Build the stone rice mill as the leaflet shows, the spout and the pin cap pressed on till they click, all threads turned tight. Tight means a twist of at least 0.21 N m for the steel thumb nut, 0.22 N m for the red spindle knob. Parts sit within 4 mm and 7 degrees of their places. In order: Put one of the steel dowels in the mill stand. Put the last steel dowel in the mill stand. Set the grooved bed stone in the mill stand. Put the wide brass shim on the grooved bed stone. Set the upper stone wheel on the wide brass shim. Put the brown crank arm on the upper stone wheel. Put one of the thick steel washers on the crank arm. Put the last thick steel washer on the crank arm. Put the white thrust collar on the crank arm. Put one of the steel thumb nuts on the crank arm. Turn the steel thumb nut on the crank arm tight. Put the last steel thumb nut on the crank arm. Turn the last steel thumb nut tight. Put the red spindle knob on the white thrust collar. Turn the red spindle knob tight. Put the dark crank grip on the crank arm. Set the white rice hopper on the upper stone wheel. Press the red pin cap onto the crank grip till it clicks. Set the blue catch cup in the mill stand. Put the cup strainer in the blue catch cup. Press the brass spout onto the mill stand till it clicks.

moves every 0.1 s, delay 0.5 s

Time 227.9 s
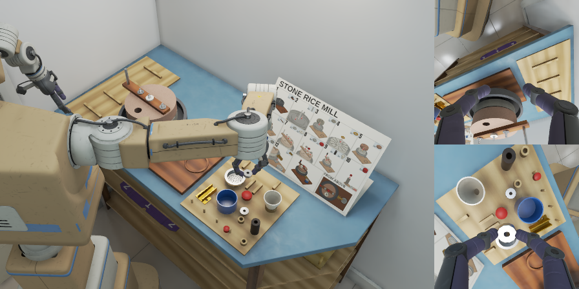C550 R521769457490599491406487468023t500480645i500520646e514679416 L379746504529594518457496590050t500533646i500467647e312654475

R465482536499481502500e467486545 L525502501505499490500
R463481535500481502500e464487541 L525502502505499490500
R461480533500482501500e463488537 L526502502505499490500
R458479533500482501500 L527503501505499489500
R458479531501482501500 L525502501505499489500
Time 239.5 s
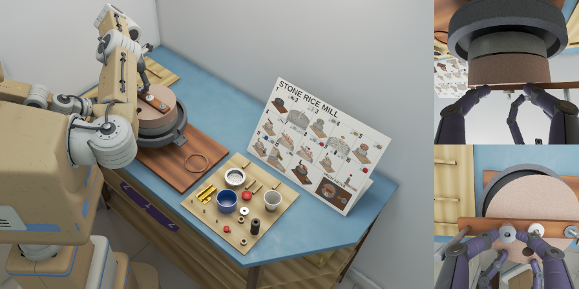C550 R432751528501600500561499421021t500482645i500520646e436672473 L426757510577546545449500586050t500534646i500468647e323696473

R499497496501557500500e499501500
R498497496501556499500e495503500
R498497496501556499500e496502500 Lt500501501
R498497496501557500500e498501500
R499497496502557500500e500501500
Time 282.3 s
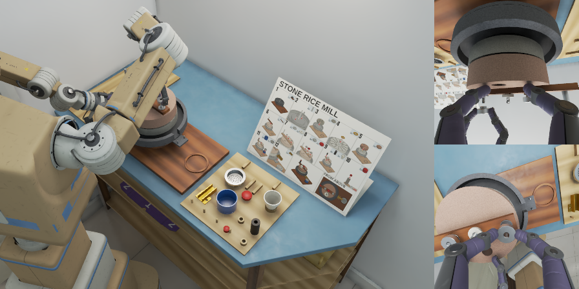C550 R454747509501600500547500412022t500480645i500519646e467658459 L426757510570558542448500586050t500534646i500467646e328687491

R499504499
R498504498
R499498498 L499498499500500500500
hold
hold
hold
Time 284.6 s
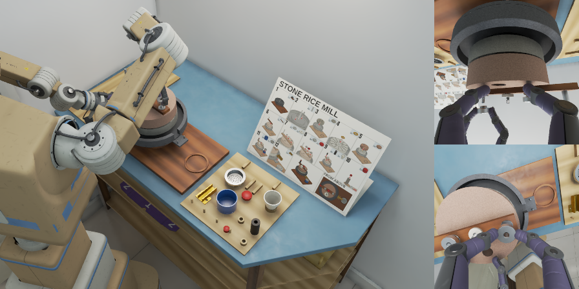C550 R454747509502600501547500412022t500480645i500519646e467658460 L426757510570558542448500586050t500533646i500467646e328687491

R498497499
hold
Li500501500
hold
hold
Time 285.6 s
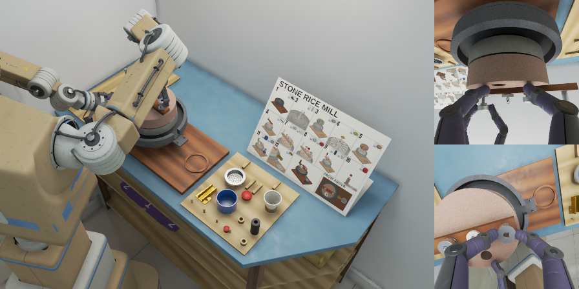C550 R454749509502600501547500412022t500480645i500519646e467659460 L426757510570558542448500586050t500534646i500467646e328687491

hold
R499500498501500499500
R498502498
R497503497501500499500 Lt500499500
R497504497
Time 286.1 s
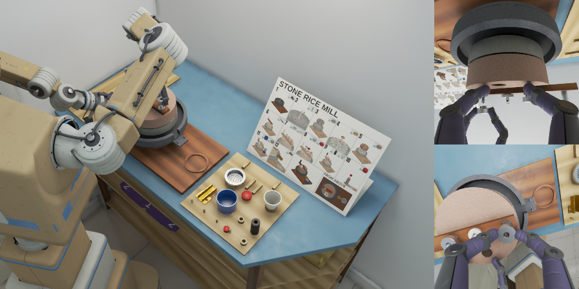C550 R454747509502600501547500412022t500480645i500519646e467658459 L426757510570558542448500586050t500534646i500467646e328687491

R498504498500500499500
R499504499 Li500501501
R499504499
R499504499
R499503498
hold
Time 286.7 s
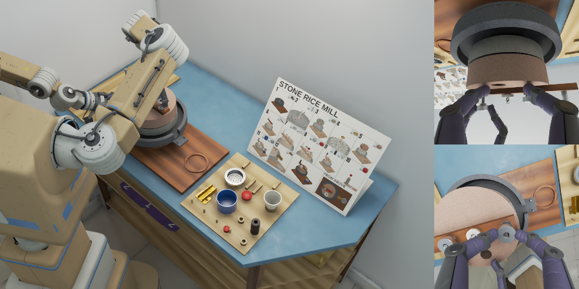C550 R453749509504600502547500412022t500480645i500519646e468659460 L426757510570558542448500586050t500533646i500467646e328687491

R499498499 Lt500501500i500501499
hold
hold
hold
L499498499
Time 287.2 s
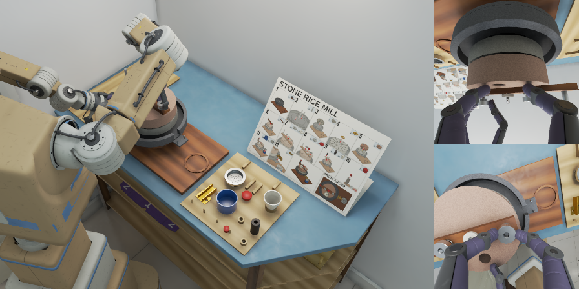C550 R453751509504600502547500412022t500480645i500519646e468660460 L426757510570558542448500586049t500533646i500467647e328687491

hold
R499499498500505500500t500519492i500474488 Li500499500
R499499498501525501500t500522491i500470486 L499499499
R499499498502545501500t500523490i500469485
R499499498502554501500e499507502
R499499498502556501500
R499499499503557500500e496501502
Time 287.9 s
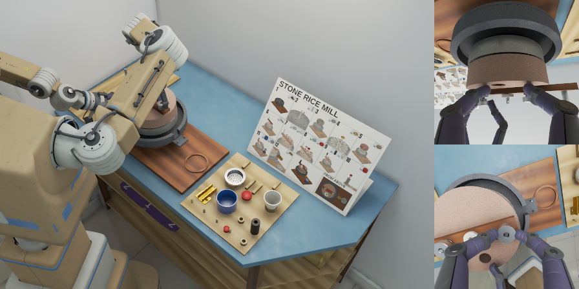C550 R453751509504600502541500409022t500480645i500519646e468660460 L426757510570558542448500586050t500534646i500467646e328687491

R499499498503557500500 Lt500499500
R499498498502557501500e495501503 L498499499
R499499499502556502500e496499502
R499499499503556501500
R499499498503556500500e498501501
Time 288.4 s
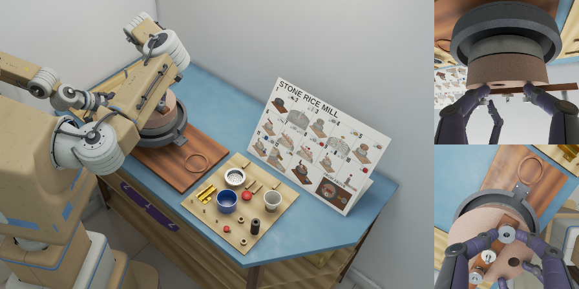C550 R453751509504600502457504410021t500481645i500519646e469663460 L426757510570558542448500586050t500534646i500467646e328687491

R499499498502556501500
R499499499502557501500e496501502
R499499498502557501500e496500502
R498499498502556501500
R499499499503556501500e497501502
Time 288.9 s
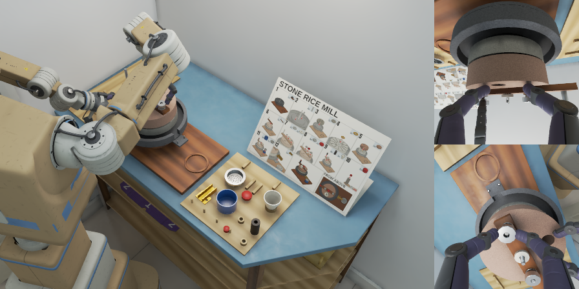C550 R453751509504600502400504500021t500481645i500519646e469663460 L426757510570558542448500586050t500533646i500467646e328687491

R499499499503557501500
R498499498502556501500e496500502
R498499499502556501500t500516494i500477491 Lt500501500
R498499499502556501500t500505498i500493498e498505502
R499499499502547501500t500499500i500501500 Li500500501
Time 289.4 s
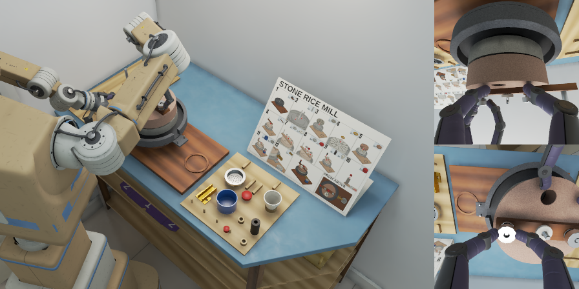C550 R454751509504600502440501580021t500481645i500519646e469663460 L426757510570558542448500586050t500533646i500467646e328687491

R499499499501508500500t500497500i500503500
R499499499499468499500t500497500i500503500
R499499499498449499500
R498498498498445499500t500499500e492490502
R498498498498445499500
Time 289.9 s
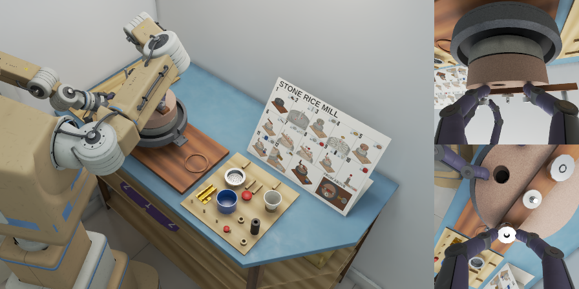C550 R453751509504600502531497595024t500480645i500520646e469664460 L426757510570558542448500586050t500534646i500467647e328687491

R499498498498445498500i500501500
R499498499498446499500t500499500i500502500
R499498499498445499500t500498501e496499502 Li500500499
R499498499498446499500
R499499498498447499500i500501500e498503502
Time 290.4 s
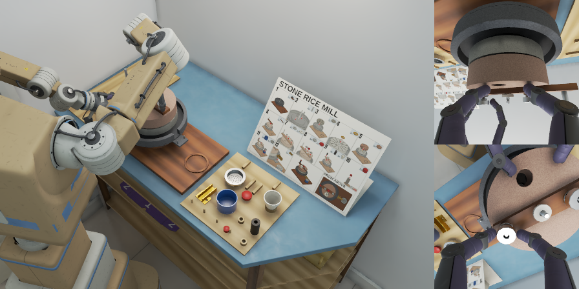C550 R453751509504600502454500589030t500476645i500523646e468660460 L426757510570558542448500586050t500534646i500467647e327687491

R499499498498447499500 Lt500499500
R499499498498446498500e497502502 L499499499
R498498499498445498500e497503502
R498498499498445499500
R499498499498446499500e498503502
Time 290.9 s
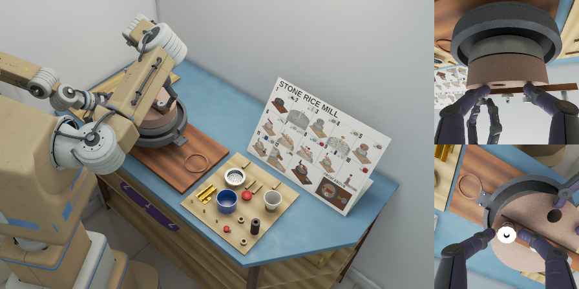C550 R453751509504600502400504501034t500474646i500525646e467658460 L426757510570558542448500586050t500534646i500467646e328687491

R499498498498445498500 Li500500501
R499499498498445498500e497502502
R499499499498445499500e497503502
R499499499497445499500e498505502
R499498498498446499500
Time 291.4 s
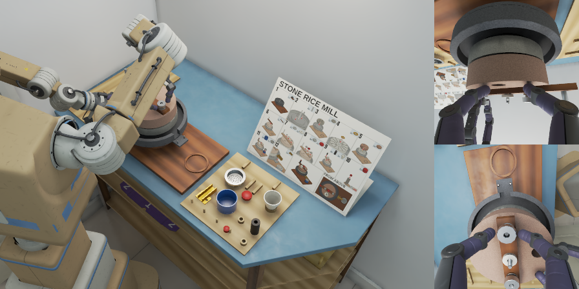C550 R453751509504600502436504423034t500474646i500525646e467658460 L426757510570558542448500586050t500534646i500467646e328687491

R499498498498446499500e498503502 Li500499500
R499498498498446498500
R499499499498445498500e497502502
R498498499498446499500e498503502
R499499498497445499500
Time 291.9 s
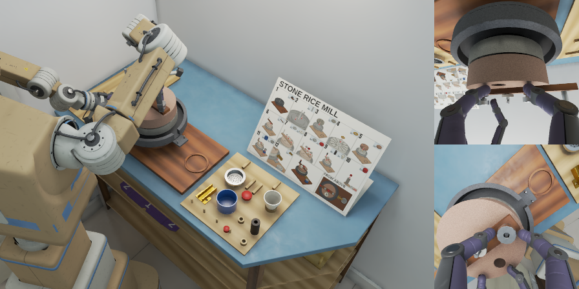C550 R453751509504600502539501408034t500474646i500525646e467658460 L426757510570558542448500586050t500533646i500467647e328687491

R499499499498445499500t500505500i500495500e497502502
R499498499498445499500
R499498498498452499500t500505500i500495500
R499498499499469499500t500501500i500499500 Lt500501500
R499498499t500510496i500486495
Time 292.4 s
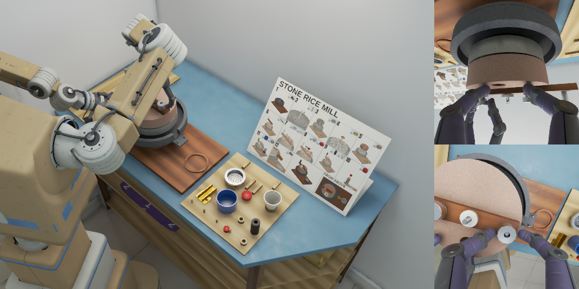C550 R453751509504600502596497472034t500474646i500525646e467658460 L426757510570558542448500586050t500533646i500467647e328687491

Rt500518493i500474489
Rt500523489i500467484
R499498499500505500500
R499498499501524501500t500523489i500468484 L499500499
R499498498502543501500t500523490 Lt500500501
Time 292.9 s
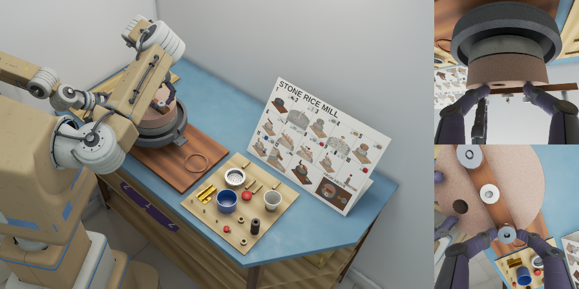C550 R453751509504600502592495538023t500480646i500520646e466656460 L426757510570558542448500586050t500534646i500467647e328687491

R499498498502552501500
R499498498502554501500
R499498499502554501500
R499498499502553501500 L499500499
R499498499502553501500e498506502
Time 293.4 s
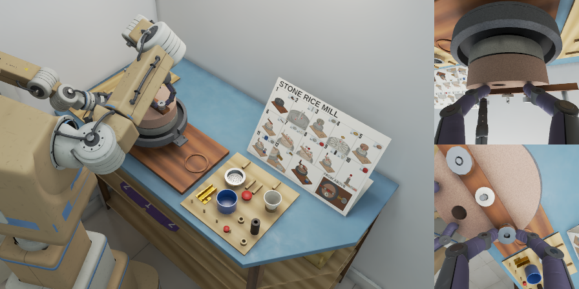C550 R453752509504600502600496498021t500481645i500519646e467658460 L426757510570558542448500586050t500534646i500467647e328687491

R499498499502555500500
R499497498502554500500e498501501 Lt500500499
R499498498503554501500e498498501
R499498499503554501500
R499497499503554501500e498500501 Lt500501500
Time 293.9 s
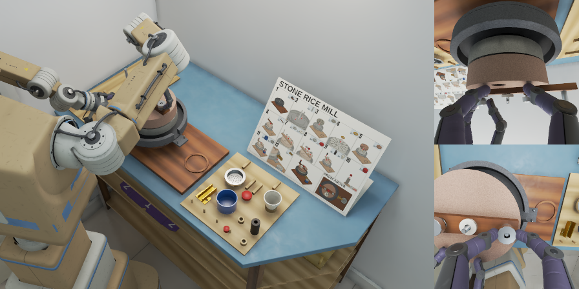C550 R453752509504600502562499421021t500481645i500519646e469663460 L426757510570558542448500586050t500533647i500467647e328687491

R499497499503553501500e497498501
R499497498502554501500e497499501
R499498499502555501500e497499501
R499498499503553501500
R499497499503553500500e497502502
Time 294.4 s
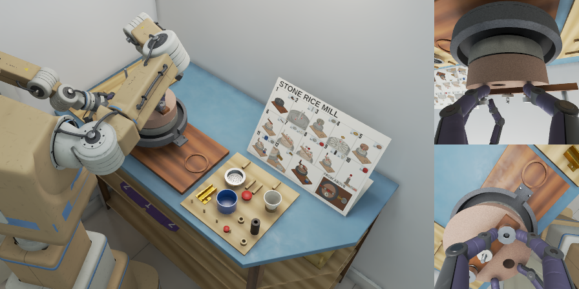C550 R454752509504600502469503405021t500481646i500519646e469663460 L426757510570558542448500586050t500534646i500467646e328687491

R499497498502553500500
R499497498502555501500e496499502
R499498498502555501500
R499497498502553500500e496500502 Lt500499500
R499497498502554500500e495498502
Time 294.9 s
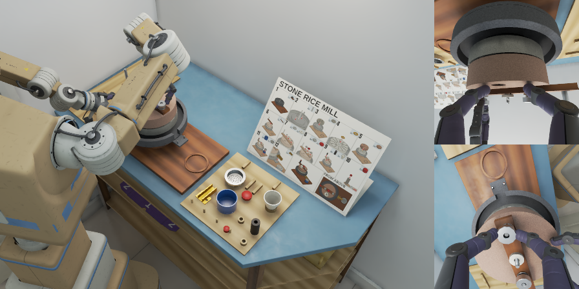C550 R453752509504600502402504481021t500481646i500519646e469663460 L426757510570558542448500586050t500534646i500467647e328687491

R499498499503554501500
R499497498503554501500e497501502
R499497498502554501500e495497502
R499497499502553501500t500517493i500477490
R499497499502554501500t500505498i500493498e498505502 Lt500500501
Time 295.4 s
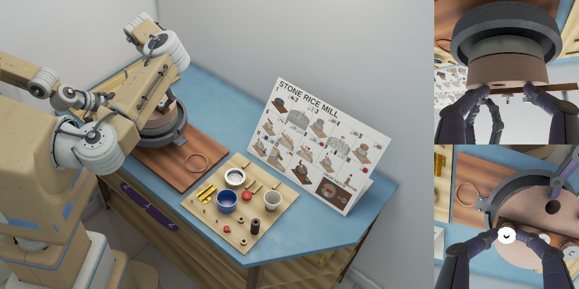C550 R453752509504600502430502571021t500481646i500519646e469663460 L426757510570558542448500586050t500534646i500467647e328687491

R499498498502544501500t500499500i500501500
R498498498500505500500t500497500i500503500
R498498498499468499500t500496500i500504500
R499498499498449499500
R499499499498445499500e493489501 Lt500500499
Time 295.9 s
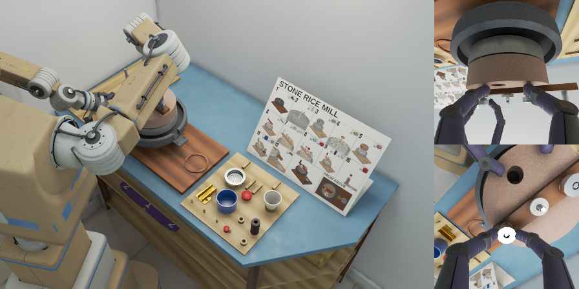C550 R454752509504600502511498599023t500480646i500519646e469664460 L426757510570558542448500586050t500533646i500467647e328687491

R499498499498445499500t500499500i500501500
R499498498498445498500t500499500i500501500
R498498498498445499500i500501500e495498502
R498498499498446499500e497502502
R499499499498446499500
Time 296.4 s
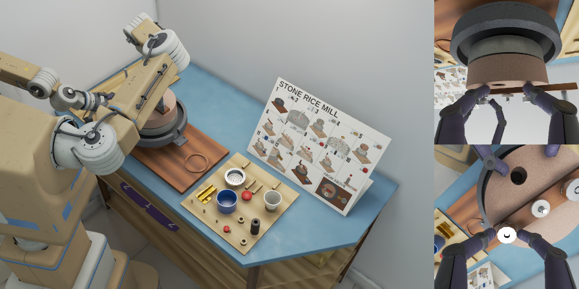C550 R453751509504600502466499594032t500475646i500524646e468661460 L426757510570558542448500586050t500533646i500467647e328687491

R499499499498446498500e497502502 Lt500501500
R499498498498445498500
R499499498497446499500e497502502
R499498499497445499500e498505502 Lt500500501i500500501
R498499498498446499500
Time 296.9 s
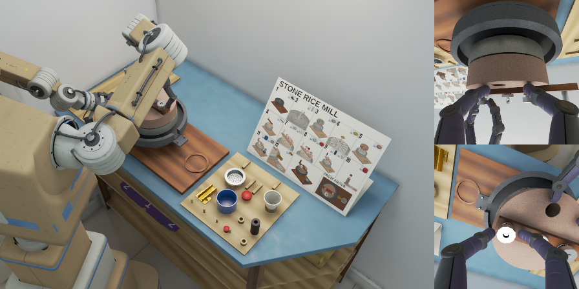C550 R453751509504600502403503523034t500474646i500525646e467658460 L426757510570558542448500586050t500533646i500467647e328687491

R499498499498446499500e497500501
R499498499498445498500e497502502
R499499499498446498500
R499499499498446499500e498501501
R499498498498446499500e499502501
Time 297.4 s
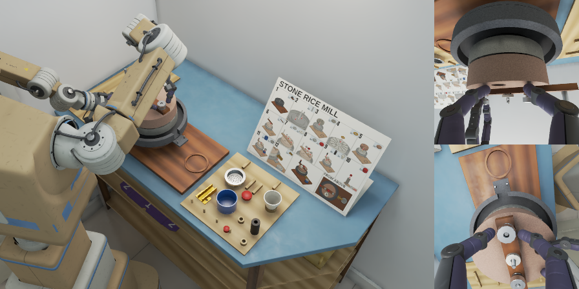C550 R453751509504600502435504424034t500474646i500525646e467659460 L426757510570558542448500586050t500534646i500467647e328687491

R499498498498446499500 Li500500499
R499498499498445499500e498503502
R499499499498445499500e499505502 Lt500500499
R499499498498445499500
R499498499498445499500e497502502
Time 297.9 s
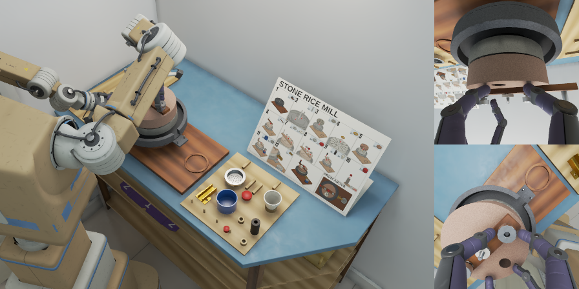C550 R453751509504600502518501402034t500474646i500525646e467659460 L426757510570558542448500586050t500534646i500467647e328687491

R498498498498446498500
R499499498498446498500t500505500i500496500e497502502
R499498499498446499500 Li500500501
R499499499498451499500t500505500i500496500 Lt500500501
R499498498499470499500t500499500i500499500
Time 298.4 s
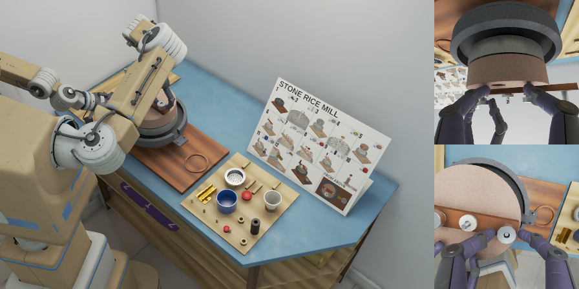C550 R453751509504600502596497471034t500474646i500525646e467658460 L426757510570558542448500586050t500534646i500467646e328687491

R499498499499489500500t500509497i500487496
Rt500518493i500475490
Rt500523490i500468484
R499498499501506500500 Li500499500
R499498499502525500500t500523490i500468484
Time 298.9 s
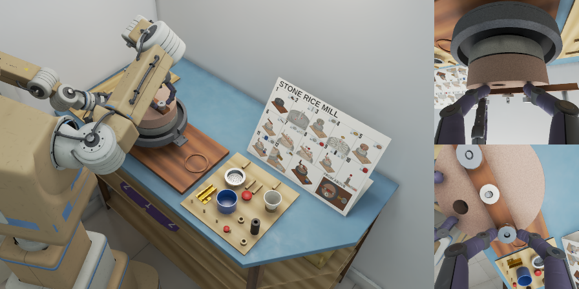C550 R453751509504600502589495545027t500478646i500522646e466656460 L426757510570558542448500586050t500534646i500467647e328687491

R499498499502543500500
R499498499502552501500
R499498498502554501500
R499498498502555501500
R499498498502554501500
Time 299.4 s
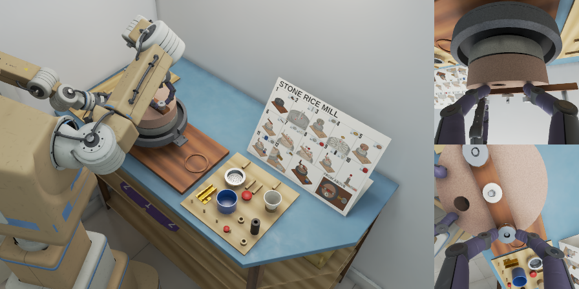C550 R453751509504600502595496532022t500481645i500519646e466657460 L426757510570558542448500586050t500534646i500467647e328687491

R499498498502555501500e499507502
R499498498502555501500 Lt500500499
R499498499502554500500e496501502
R499498499503554500500e496499502
R499498498503555501500e498499501
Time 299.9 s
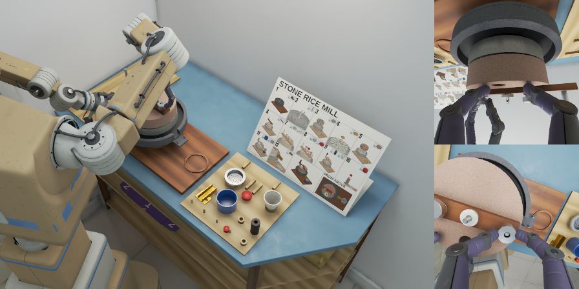C550 R453751509504600502580498440022t500481645i500519646e468662460 L426757510570558542448500586050t500533646i500467647e328687491

R499498498503554501500e498500501
R499498499502554501500 Lt500500501
R499498499502555501500e498501501
R499498498503555501500e496499502
R499498498503554501500e497501502
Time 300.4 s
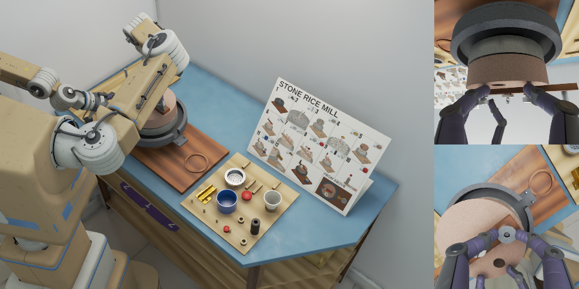C550 R453752509504600502493502400022t500481645i500519645e469663460 L426757510570558542448500586050t500533645i500467646e328687491

R499498499502555501500e498501501
R499498499502556501500
R499498499502555500500e496501502
R499499498503556500500e497498501
R499498498503555501500
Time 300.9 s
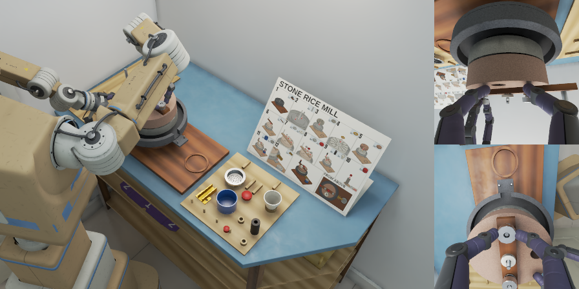C550 R453752509504600502409504459022t500481646i500519645e469663460 L426757510570558542448500586050t500533646i500467647e328687491

R499498499502555501500e498501501
R499499499502555501500
R498498499502556501500e496500502
R499498498502555501500
R499498499502555501500t500517493i500477491e496500502
